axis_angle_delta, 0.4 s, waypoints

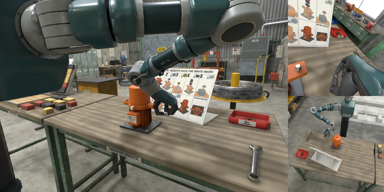R 424 -219 948, 17 13 -98, 59 -81 0, 5, tips 18 32 107, 18 60 109, 7 45 63, -10 42 56, -22 42 51. Base. Camera -159 -489 1190, 82 53 -23, 53 -85 -4

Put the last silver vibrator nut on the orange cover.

position: 3.2 4.5 3.6; rotation: 0.01 0.00 1.00 40.2; gripper: 0.0; thumb: 0.0 0.3 -0.1; index: 0.1 -0.6 -0.3; middle: 0.0 0.0 0.0; ring: 0.0 0.0 0.0; little: 0.0 0.0 0.0
base: 0.0 0.0 0.0
